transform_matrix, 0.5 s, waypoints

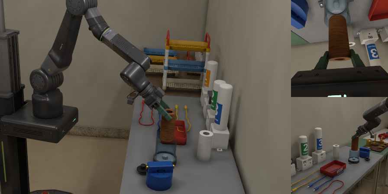R 681 -158 1065, 72 8 -69, -11 99 0, 57. Camera 899 -1628 1743, -20 90 -38, 97 24 6
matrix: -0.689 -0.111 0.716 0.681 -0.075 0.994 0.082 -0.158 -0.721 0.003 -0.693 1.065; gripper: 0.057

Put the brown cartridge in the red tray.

matrix: -0.674 -0.219 0.706 0.685 -0.151 0.976 0.160 -0.087 -0.723 0.001 -0.690 1.085; gripper: 0.047
